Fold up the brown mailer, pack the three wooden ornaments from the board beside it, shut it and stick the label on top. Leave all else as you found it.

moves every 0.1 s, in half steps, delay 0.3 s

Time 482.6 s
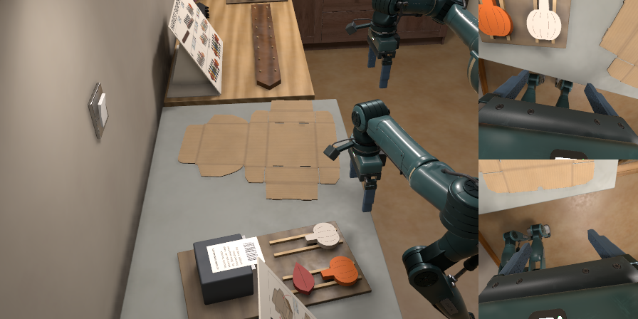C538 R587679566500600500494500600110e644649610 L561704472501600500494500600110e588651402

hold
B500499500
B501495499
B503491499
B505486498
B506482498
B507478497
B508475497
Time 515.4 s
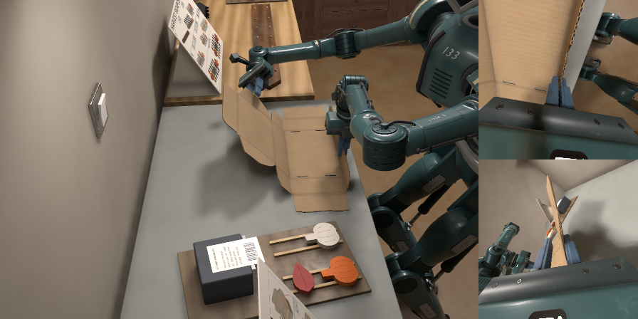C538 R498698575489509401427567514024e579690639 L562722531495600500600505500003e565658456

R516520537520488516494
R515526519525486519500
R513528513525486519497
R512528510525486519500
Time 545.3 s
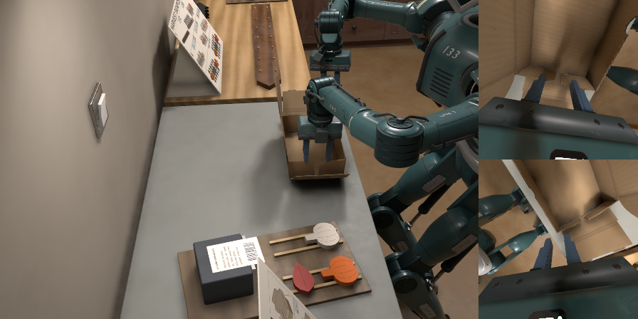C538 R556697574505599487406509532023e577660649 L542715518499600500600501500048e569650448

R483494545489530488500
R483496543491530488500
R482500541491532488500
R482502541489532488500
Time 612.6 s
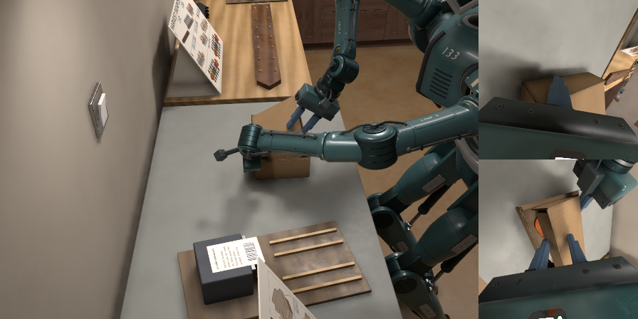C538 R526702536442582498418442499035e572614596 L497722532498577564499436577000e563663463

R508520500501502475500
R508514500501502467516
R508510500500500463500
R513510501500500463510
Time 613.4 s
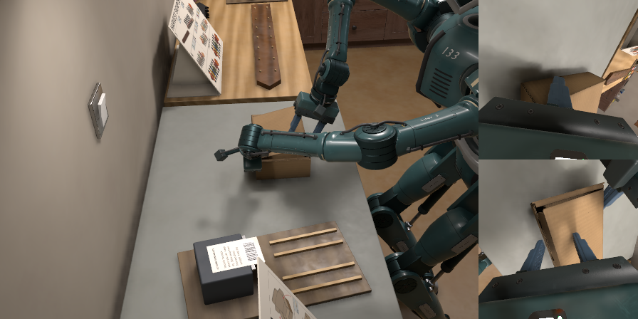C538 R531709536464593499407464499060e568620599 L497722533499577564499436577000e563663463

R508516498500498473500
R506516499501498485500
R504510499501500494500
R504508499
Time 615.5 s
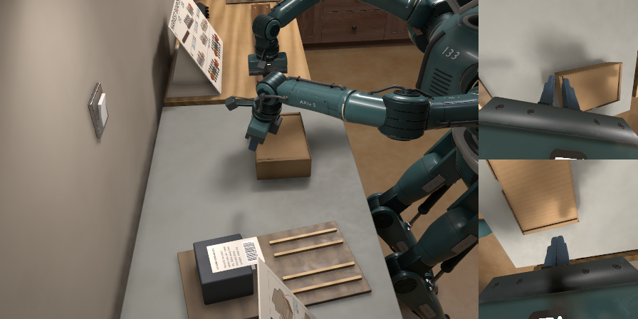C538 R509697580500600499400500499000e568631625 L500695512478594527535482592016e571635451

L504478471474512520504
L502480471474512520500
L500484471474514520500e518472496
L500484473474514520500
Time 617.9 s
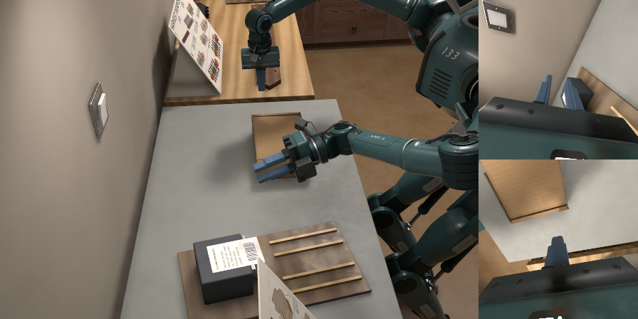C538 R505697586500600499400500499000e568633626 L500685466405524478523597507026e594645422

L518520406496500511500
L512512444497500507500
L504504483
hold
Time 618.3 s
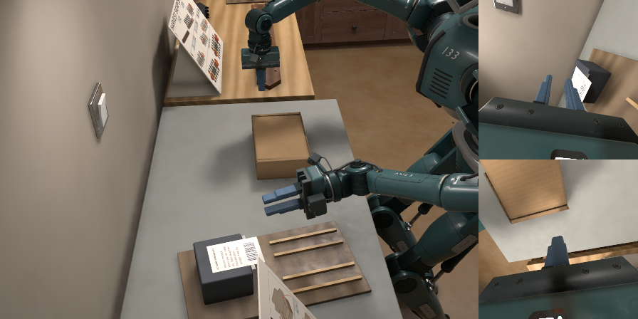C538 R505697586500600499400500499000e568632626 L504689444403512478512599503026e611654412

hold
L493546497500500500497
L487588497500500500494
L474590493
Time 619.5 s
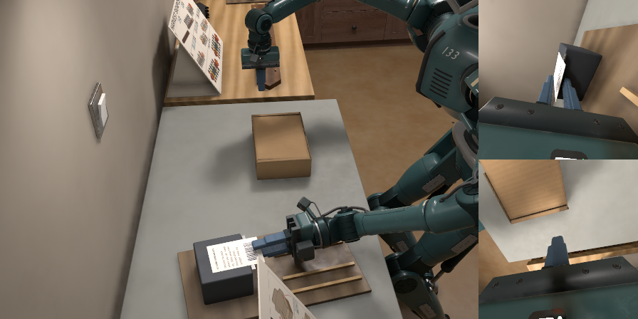C538 R505697586500600499400500499000e568632626 L496709435403508478508600502020e602661416

hold
hold
hold
hold
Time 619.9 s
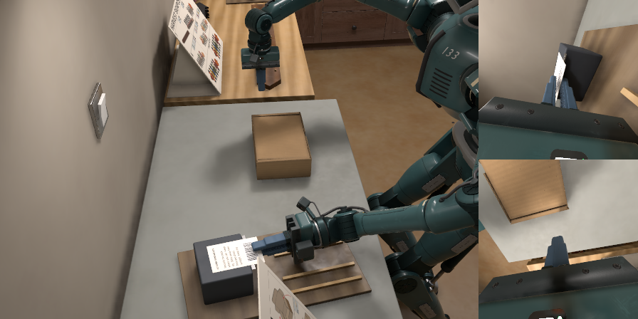C538 R505697586500600499400500499000e568632626 L496709435403508478508600502005e602661416

L511494502
L519490504
L524486505
L520480506
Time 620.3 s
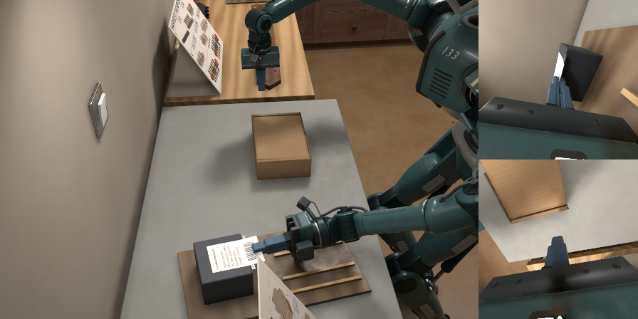C538 R505697586500600499400500499000e568632626 L496709435403508478508600502000e602661416

L513448505
L510418506
L506418529500500502500
L507436558500502502500
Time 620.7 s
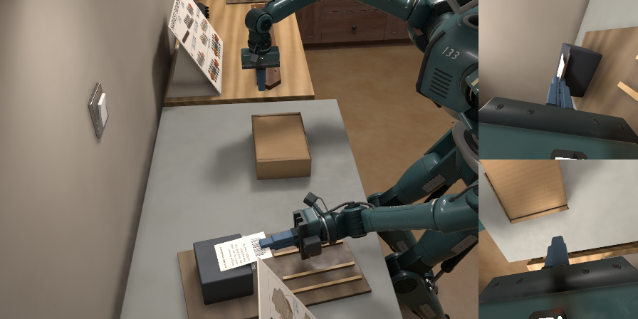C538 R505697586500600499400500499000e568632626 L500706436403509478508600502000e607660414

L506464583499504504500e470490511
L507488597499506506500e449496519
L506498601499504506500e440500526
L508498601499504504500e436502533
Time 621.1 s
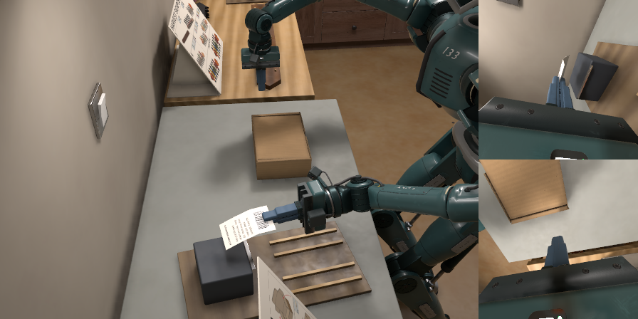C538 R505697586500600499400500499000e568632626 L502690443403508479508600502000e611657412

L508498601499506504500e435502539
L510498600501506504500
L512500602501504504500
L516502601498504502500e434512555
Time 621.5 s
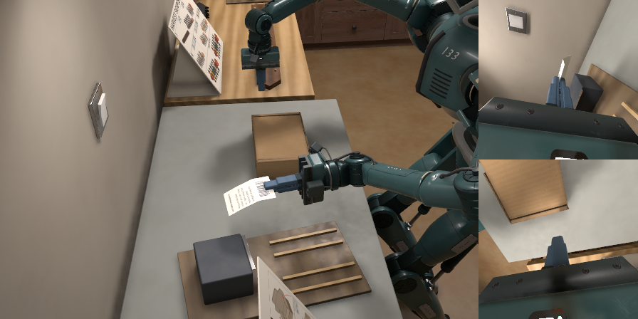C538 R505697586500600500400500499000e568633626 L504688464402504482504600501000e598656418

L518502600500504502500e437510559
L518502600501506504500e440514564
L522504598e444516570
L523504597500504502500e449520575
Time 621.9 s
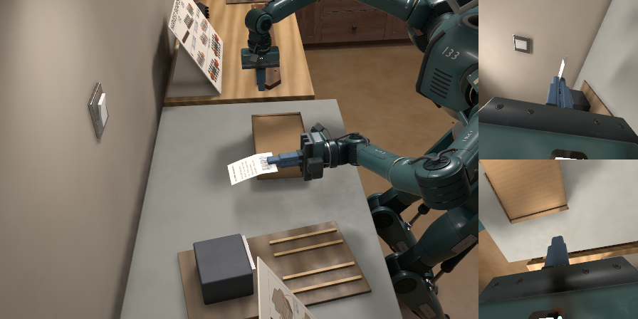C538 R505697586500600499400500499000e568632626 L507688487401502486502600500000e584658428

L526504599500506502500e454520580
L530506598
L529506596500504500500
L531508595500506500500
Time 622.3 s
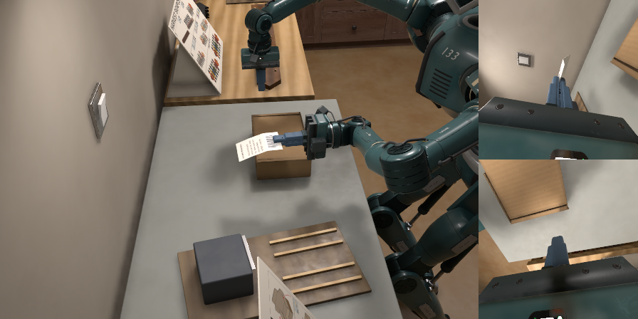C538 R505697586500600499400500499000e568633626 L512689508401500489500600500000e571662444

L533508595e477520589
L531506595500504500500e482516594
L531508595500506498500e489516590
L530508588
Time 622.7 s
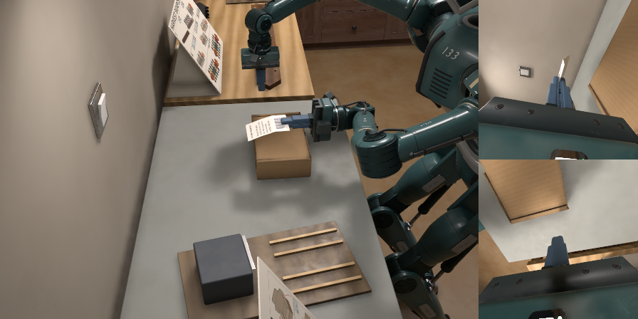C538 R505697586500600500400500499000e568633626 L519690530400500493500600500000e564668463

L520502553500502500500
L508500517
hold
hold
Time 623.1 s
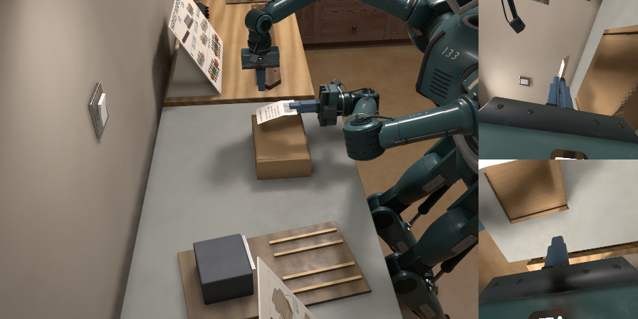C538 R505697586500600500400500499000e568633626 L526692550400500496500600500000e561672483

L494528499501502485500
L489554498502502473500
L493556495501500475500
R501500494 L499550496500500484500
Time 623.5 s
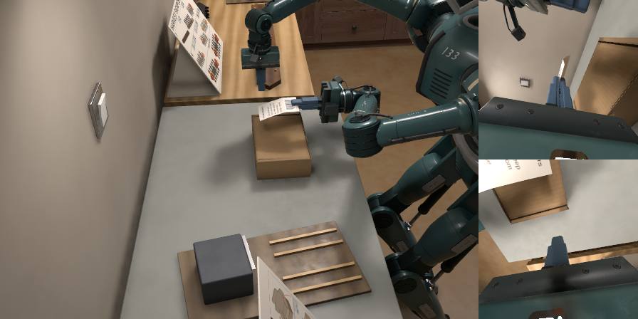C538 R505697586500600499400500499000e568633626 L527692552400500496500600500000e561672485

R500496461 L504540499
R500494426e482496447 L508532500500500500500
R499494410e481496433 L510530500
R498492408e484498430 L508526500500500502500
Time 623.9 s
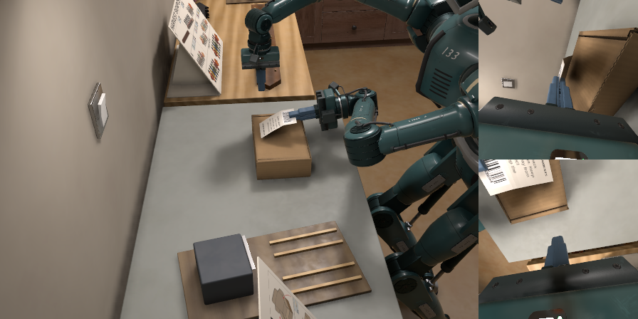C538 R505697586500600499400500499000e568633626 L526703552401517497517599500000e563678482

R501496410 L506516501
R501506414
R501536432500500500500
R500560455
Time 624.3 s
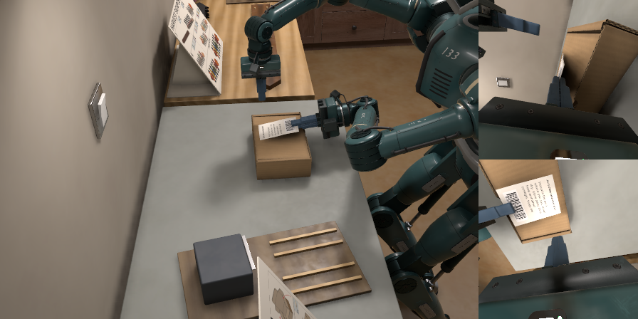C538 R505695567500600500400500499000e564632612 L527710552401516497516599501000e564682483

R499544478
R501514494
L500500500500500502500
hold
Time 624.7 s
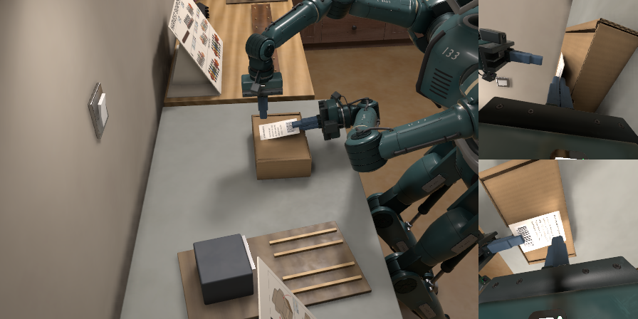C538 R505702552500600500400500499000e562638601 L528711552401516497516599501000e564682484

hold
R502528500e500506500
R506552501e496516501
R506544501
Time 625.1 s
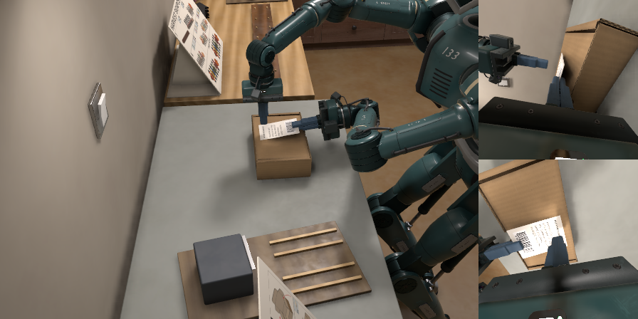C538 R505704551500600500400500499000e561639600 L528711552401515497515599501000e564682484

R502522502
R500516500
R500516500
R500516500
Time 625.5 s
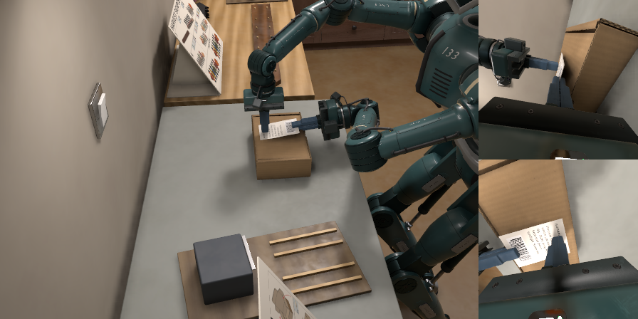C538 R506712551500600500400500499000e561641600 L528711552401515497515599501000e564682484

hold
hold
L500496500500500500512
L500494500
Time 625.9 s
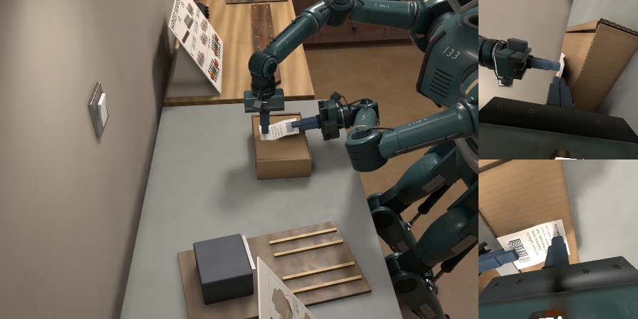C538 R506712551500600499400500499000e561642600 L527711552401515497515599501000e564682484

hold
L504498501
L521496502e498496509
R500514500 L538494496500500500508
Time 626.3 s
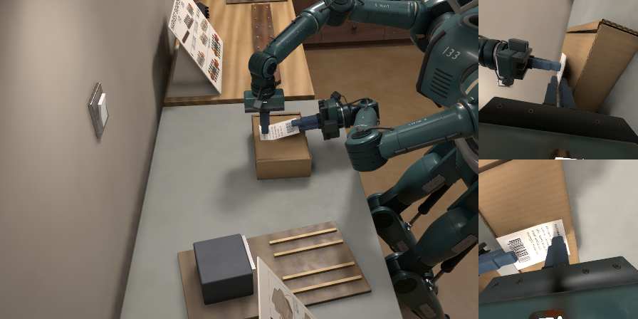C538 R506712551500600500400500499000e561642600 L528710552401515497515599501011e564682483

R504500501 L538486469
R508488500 L529476438500500498510
R523486501 L520470416
R535490500 L514466407500498502511e504466415
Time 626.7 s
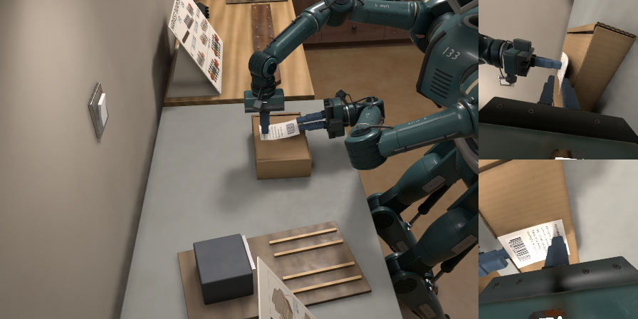C538 R506712551500600499400500499000e561642600 L533709552401515497515599501020e564681484

R539496502e507474523 L511466403e511460410
R535500502e506476519 L509470410e515462411
R522506499 L506482445500500500500e514478444
R508514500 L502494481
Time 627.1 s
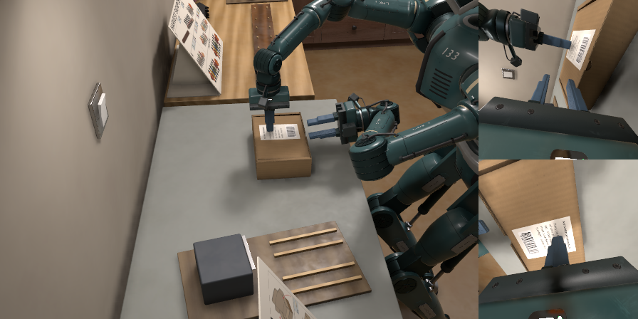C538 R511711552500600500400500498000e562639604 L538703535401516497516599501039e564677469

R500518502
R500516500
R500510500
R500508500
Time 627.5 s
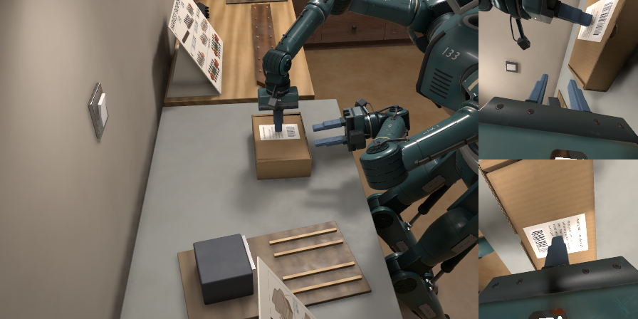C538 R516712552500600500400500499000e562636607 L539698522401516497516599501040e567672456

R504496499
R510484500
R522482499
R533490501
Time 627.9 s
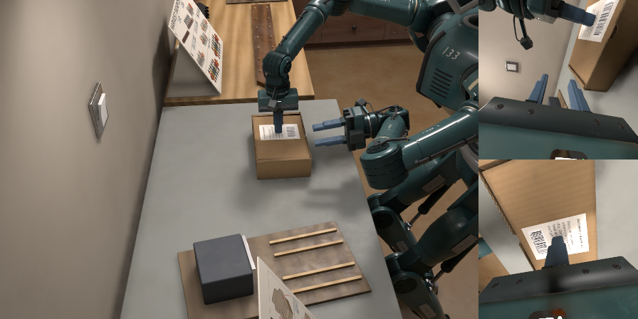C538 R516713552500600500400500499000e562637607 L539698522401515497515599501040e567672456

R537498502
R535502502e507482513
R523506501
R508514500
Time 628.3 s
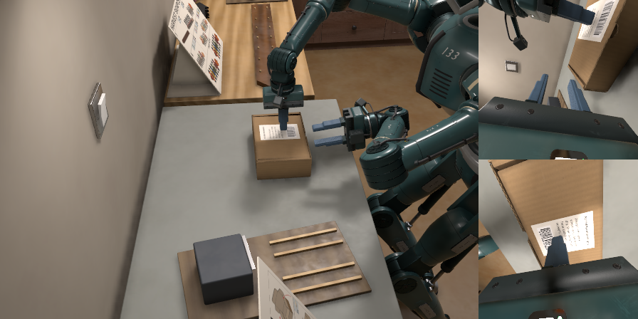C538 R520710552500600500400500499000e563634610 L539698522401516497516599501040e567672456

R500520500
R500518500
R500510500
hold
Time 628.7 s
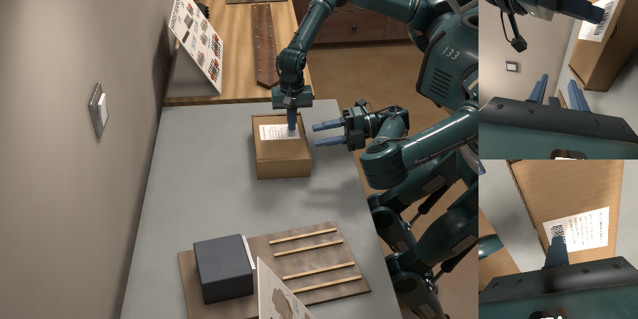C538 R525712552500600500400500499000e564632612 L539698522401515497515599501040e567672456

hold
hold
R500470502
R502434510500500500512
R505426532e522458534
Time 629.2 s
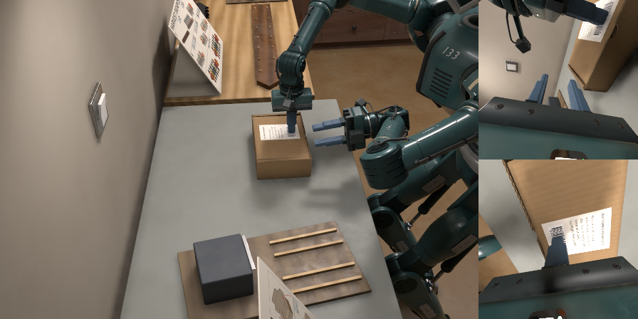C538 R525713552500600500400500499000e564633611 L539698522401515497515599501040e567672456

R511444557500500500525e527462549
R513460569
R514468573500500498521
R514470575
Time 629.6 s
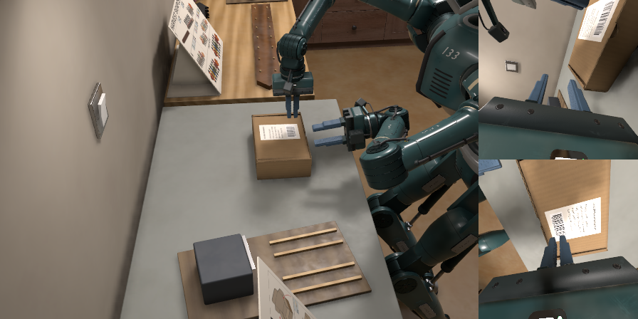C538 R526701557500600499400500499012e567627616 L539698522401515497515599501040e567672456

R514472575502500500516e536486560
R514472573e539486555
R513474567e536492551
R509486541e523496532
